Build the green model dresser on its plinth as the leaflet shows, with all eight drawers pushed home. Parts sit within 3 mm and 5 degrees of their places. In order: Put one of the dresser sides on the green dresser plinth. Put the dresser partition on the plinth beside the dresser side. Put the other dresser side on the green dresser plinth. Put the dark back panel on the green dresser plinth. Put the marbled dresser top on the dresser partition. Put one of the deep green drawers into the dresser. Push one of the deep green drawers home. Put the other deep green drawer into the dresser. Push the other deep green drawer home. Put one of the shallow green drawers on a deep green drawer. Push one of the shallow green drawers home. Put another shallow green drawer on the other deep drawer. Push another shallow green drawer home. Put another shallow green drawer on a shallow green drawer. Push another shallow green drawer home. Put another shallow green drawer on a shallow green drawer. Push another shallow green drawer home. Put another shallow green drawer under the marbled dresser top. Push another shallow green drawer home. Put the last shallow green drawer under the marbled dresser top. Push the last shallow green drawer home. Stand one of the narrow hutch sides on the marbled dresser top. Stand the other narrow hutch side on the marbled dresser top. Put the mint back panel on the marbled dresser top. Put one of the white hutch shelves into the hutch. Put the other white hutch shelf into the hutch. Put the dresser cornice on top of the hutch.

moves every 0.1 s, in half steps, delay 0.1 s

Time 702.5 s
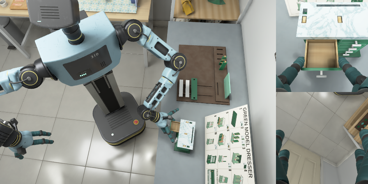C565 R377706289500600500589500546112t519434631i519566631m481566631r481434631e313665329 L532784328574565484478501402112t518592615i519408615m481464632r481534633e531720395

L534498494
L533498495
L524500498
hold
hold
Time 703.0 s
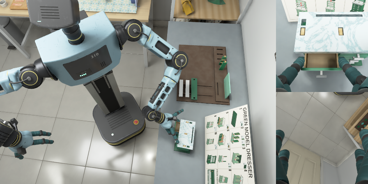C565 R377706289500600500589500546112t519434631i519566631m481566631r481434631e313665329 L538784327574565484478501402112t518592615i519408615m481464632r481534633e533718396

hold
L500498503
hold
Lm500490500r500511500
Lm500485499r500518499
Lm500481498r500520498
Lm500493499r500509499
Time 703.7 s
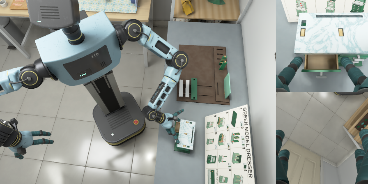C565 R377706289500600500589500546112t519434631i519566631m481566631r481434631e313665329 L538784327574565484478501402112t518592615i519408615m481455632r481545633e533718396

Lm500503499r500497499
Lm500508500r500492500
hold
Lm500504500
hold
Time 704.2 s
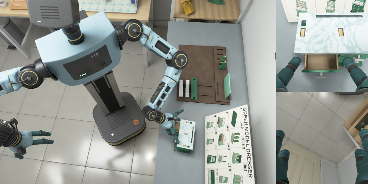C565 R377706289500600500589500546112t519434631i519566631m481566631r481434631e313665329 L538784327574565484478501402112t518592615i519408615m481456631r481544632e533718396

hold
L487500506498500491500
L471502509496498483500
L458502512493498474500
L454502514492500472500
L462500520494500471500
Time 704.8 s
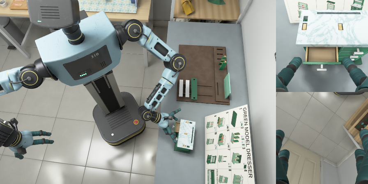C565 R377706289500600500589500546112t519434631i519566631m481566631r481434631e313665329 L534784328580557483479500402112t518592615i519408615m481457631r481544632e531721394

L473500526494500471500
L488502532495500473500
L500502534495500475500
L509502526496500480500
L517502514497500484500
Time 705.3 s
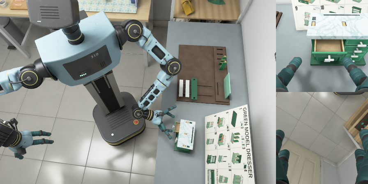C565 R377706289500600500589500546112t519434631i519566631m481566631r481434631e313665329 L530784333590540481479500402112t518592615i519408615m481457631r481544632e526725393

L527500501
L531500497499500496500
L533498495
L529500496
L524500498
